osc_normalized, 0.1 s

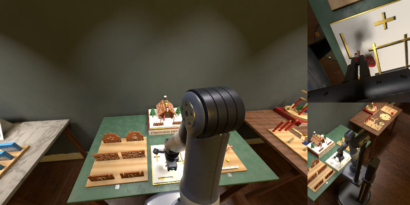R 297 22 100, 0 0 -100, 100 -2 0, 7. Base. Camera 28 144 782, 81 -9 -59, -11 -99 0

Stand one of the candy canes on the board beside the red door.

[-0.005, 0.002, -0.019, 0.000, 0.000, 0.000, 0.91, 0.000, 0.000, 0.000]
